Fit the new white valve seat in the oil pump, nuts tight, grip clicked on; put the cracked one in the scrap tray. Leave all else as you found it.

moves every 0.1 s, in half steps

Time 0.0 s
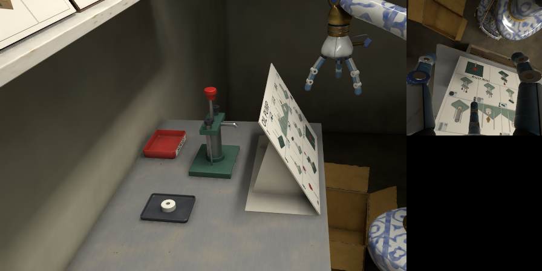C528 R590630555501600500460500408142t500418647i571541647m429541647e644597502

hold
R500496500
R500490500e500490500
R500480500e500478500
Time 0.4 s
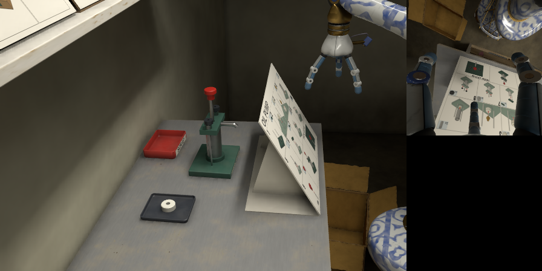C528 R590628555501600500460500409142t500418647i571541647m429541647e644597502

R500470500e502468500
R500462500e500462500
R500452500e498458502
R500446500e496458502
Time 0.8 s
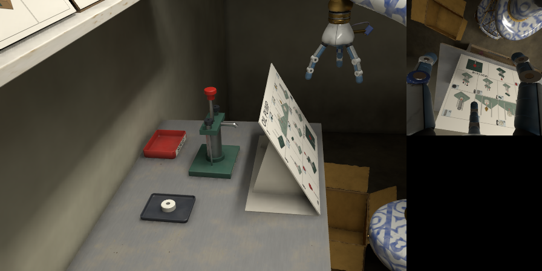C528 R590619555501600500460500409142t500418647i571541647m429541647e644589502

R500450500e496458502
R500456500e498458500
R500458500e500458500
R500460500e500458500
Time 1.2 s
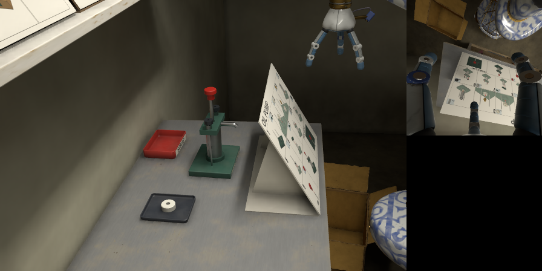C528 R590610555501600500460500409142t500418647i571541647m429541647e643580503

R500460500e500458500
R500460500e500458500
R500456500e500458500
R500458500e500458500
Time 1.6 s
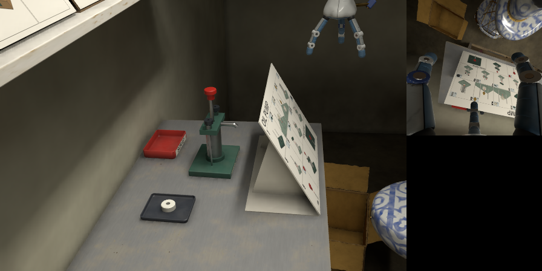C528 R590601555501600500460500409142t500418647i571541647m429541647e643572503

R500458500e500458500
R500458500e500458500
R500458500e500458500
R500460500e500458500
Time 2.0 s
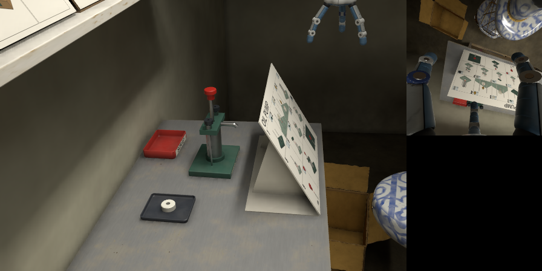C528 R590592555501600500460500409142t500418647i571541647m429541647e643563503

R500460500e500458500
R500458500e500458500
R500456500e500458500
R500458500e500458500
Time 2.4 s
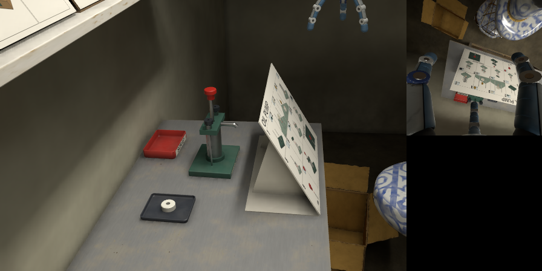C528 R590583555501600500460500409142t500418647i571541647m429541647e643554503

R500458500e500458500
R500458500e500458500
R500460500e500458500
R500464500e502458500
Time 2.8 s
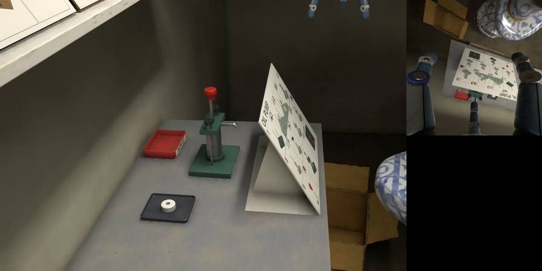C528 R590575555501600500460500408142t500418647i571541647m429541647e643545503

R500470500e504458498
R500478502e504468498
R500488500e502484498
hold
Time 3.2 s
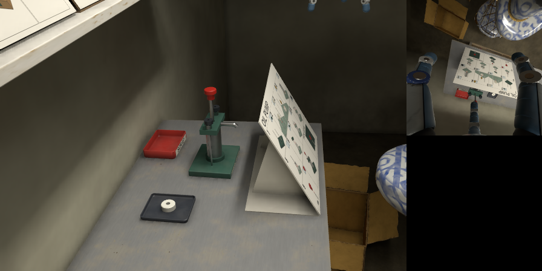C528 R590571555501600500460500408142t500418647i571541647m429541647e644539502

hold
hold
R491508495500514498500t500501500i499500500m501500500
R481516490500528496500t500507500i494497500m506497500
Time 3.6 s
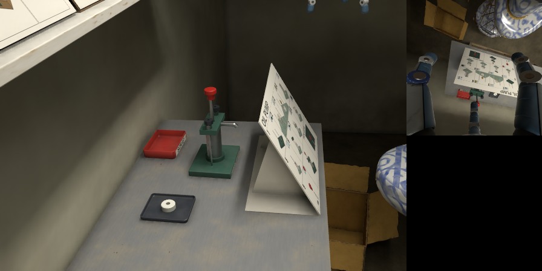C528 R589572554502600500454501411142t500419647i570541647m430541647e644539502

R477520486499534494500t500512500i490494500m510494500
R477520488499534494500t500511500i490494500m509494500
R477522488499534494500t500509499i491495499m509495499
R475522486499534494500t500506500i491495500m509495500
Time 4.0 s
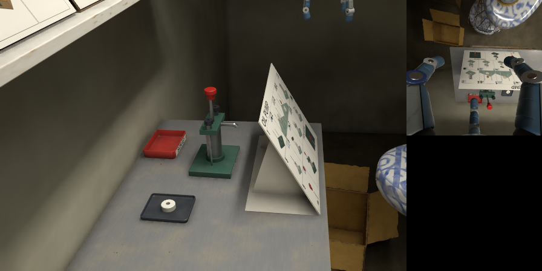C528 R584577551506600499433503426118t500432647i558533647m442533647e641539503

R477522486499534494500t500505500i491494500m510495500
R477522486501534494500t500505500i490494500m510494500
R477520486501534494500t500507500i490494500m510494500
R477520486501532494500t500508500i490494500m510494500
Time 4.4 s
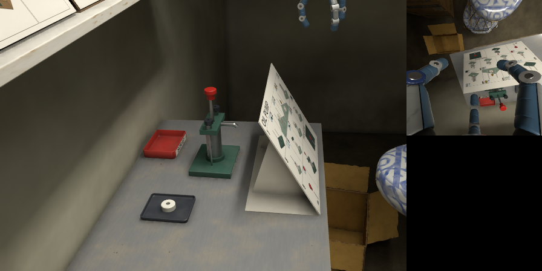C528 R579582548510599498417508445096t500440647i546527647m454527647e638540505

R477522488501532494500t500508500i490494500m510494500
R477522486501534494500t500508500i490494500m510494500
R477520486503534494500t500508500i490494500m510494500
R477520486503534494500t500509500i489494500m511494500
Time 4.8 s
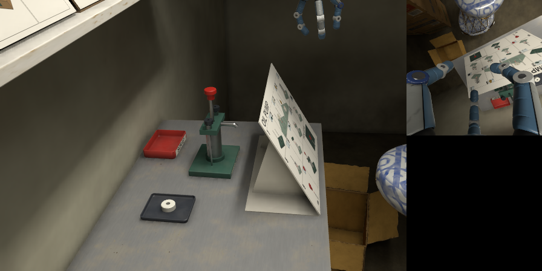C528 R574586545515599497407513467072t500450647i535520647m465520647e634541506

R477520486503534494500t500510500i495498500m505497500
R477522488503534494500t500512500i495497500m505497500
R477522488503532494500t500512500
R477522488505532493500t500504499i493496498m507496498
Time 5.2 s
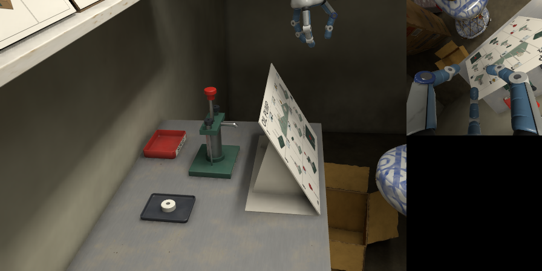C528 R569591543519598496402518491053t500463647i529517647m471517647e629542507

R477522486505534493500t500516495i478487491m522487491
R477522486505534493500t500502500i499499500m501499500
R477520486505532493500t500512497i490494496m510494496
R479520488505530493500t500496502i512507504m488507504
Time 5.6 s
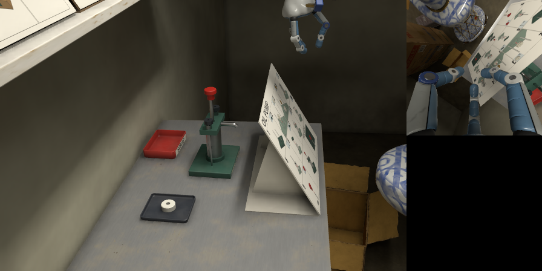C528 R565596540523597495404524516031t500472644i519510644m481511644e624544508

R487512493504520496500
hold
hold
hold
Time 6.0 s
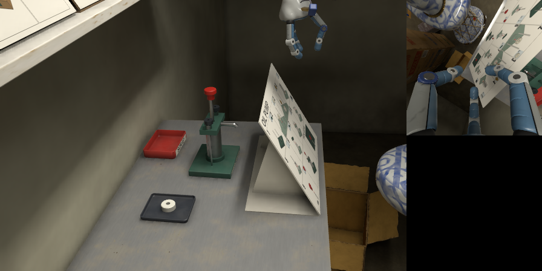C528 R564597539524597495406525522049t500468646i528516646m472516646e622544509

hold
B506505500
B515513500
B525521500
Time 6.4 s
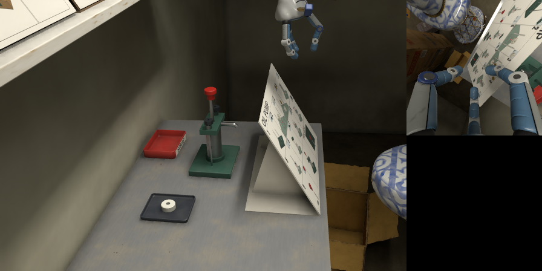C528 R559597538524597495405524522049t500467646i528516646m472516646e619544508

B532527500
B537531499
B538532499
B536530500
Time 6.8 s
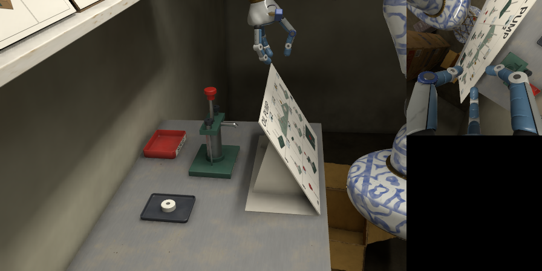C528 R539597532524597495406525522049t500467646i528516646m472516646e600544502

B529524500
B520517500
B510508500
hold
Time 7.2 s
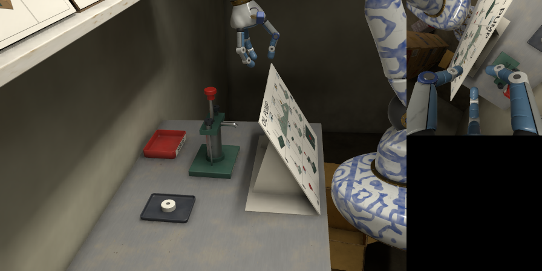C528 R530597529524597495406525522049t500467646i528516646m472516646e589544499

hold
hold
hold
R500500500
hold
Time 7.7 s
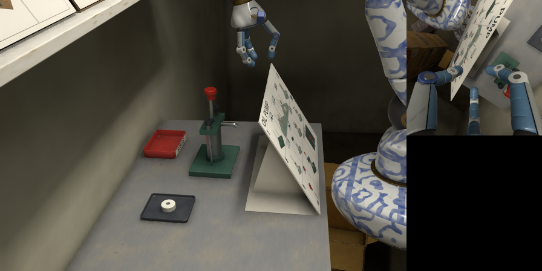C528 R531597530524597495406524522049t500467646i528516646m472516646e589544499

hold
R500520496497498490500t500504500i496498500m504498500
R499544492496498480500
R499562490496498474500i496498500m504498500
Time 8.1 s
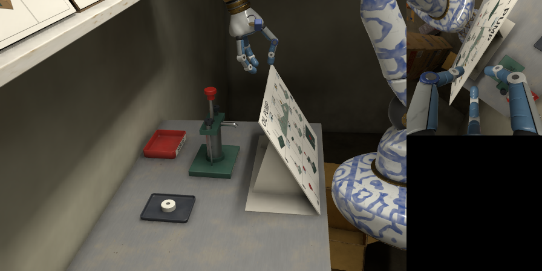C528 R531603529533594493408533520043t500471646i526515646m474515646e586546500

R503568490493498473500t500504500i496498500m504498500
R511566491496498480500t500508498i489494496m511494496
R519562492497498488500t500501500i499499500m501499500
R527554491t500506498i492495497m508495497
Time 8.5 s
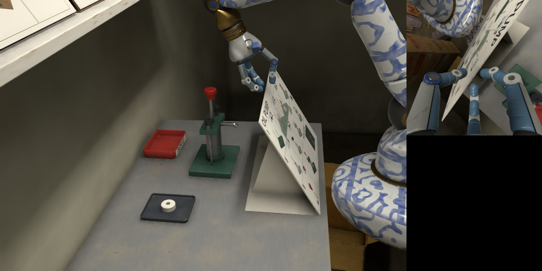C528 R534616526545589491413546517030t500476645i519511645m481511645e580549502

R527552493500500500500t500513495i484491492m516490492
R526546496t500502501i499499501m501499501
R524538496t500499502i502501503m499501503
R516522498t500497504i505502505m490506505
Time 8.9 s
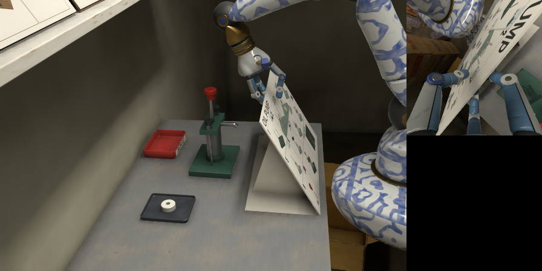C528 R539625525545589491413546518021t500480646i515509645m485509645e583547501

Ri500500502
R500500500t500503501i497498501
Rt500505500i496497500
Rt500505500i496497500
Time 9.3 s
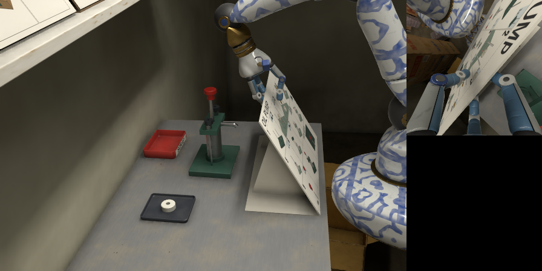C528 R540626525544589491413545518021t500484647i514509647m480512646e584547501

Rt500505500i495496500
Rt500505500i495496499
Rt500505500i494496499
Rt500505500i494496499
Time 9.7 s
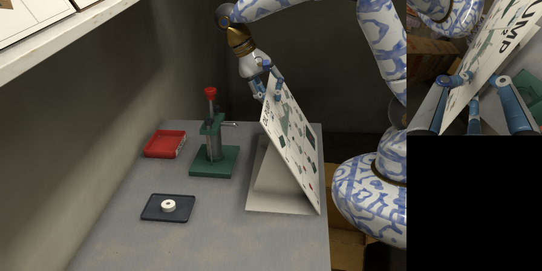C528 R540626525544589491413545518014t500489647i510507647m480512646e584547501

R500498500t500505500
R500496500t500500499i495496499
R500492500t500512493i485489489m514492493
R500490500t500524483i470481473m529483481
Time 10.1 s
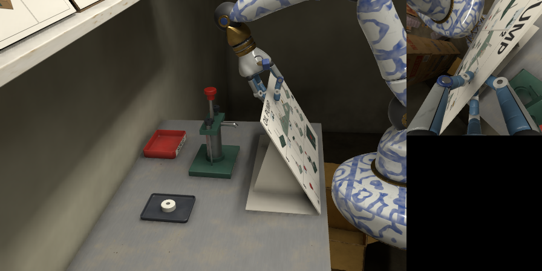C528 R540625525544589491413545518005t500492646i504506646m486508644e584547501

Rt500534473i463476456m538478466
R500496500t500531475i468475461m529482474
Ri468476462
hold
Ri469475463
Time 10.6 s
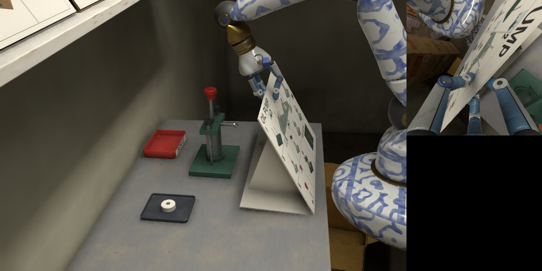C528 R540624525544589491413545518000t500494644i501506644m491507641e584547500

R502494500
R506488499
R510482499
R510480497
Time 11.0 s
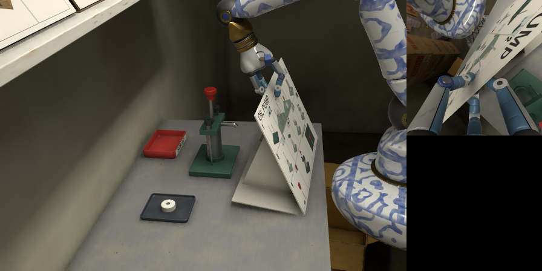C528 R541622525544589491412545518000t500494645i500507644m491506641e585546500

R508482497i469476462
R504488500
hold
R500498500500500498500
